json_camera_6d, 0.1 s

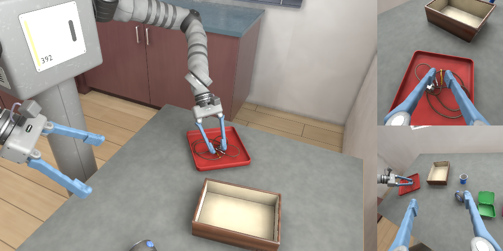R -209 82 609, 76 45 47, 3 69 -72, 124. L 101 79 991, 27 96 -1, -96 27 -13, 24. Camera 692, 1 -80 -60
{"right": {"position": [-0.209, 0.082, 0.609], "rotation": [0.652, -0.560, -0.510, 0.033, 0.694, -0.720], "gripper": 0.124}, "left": {"position": [0.101, 0.079, 0.991], "rotation": [0.124, -0.044, -0.991, -0.955, 0.265, -0.131], "gripper": 0.024}}

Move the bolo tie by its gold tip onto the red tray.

{"right": {"position": [-0.209, 0.082, 0.609], "rotation": [0.652, -0.560, -0.510, 0.033, 0.694, -0.720], "gripper": 0.124}, "left": {"position": [0.100, 0.069, 0.984], "rotation": [0.123, -0.044, -0.991, -0.955, 0.265, -0.131], "gripper": 0.024}}
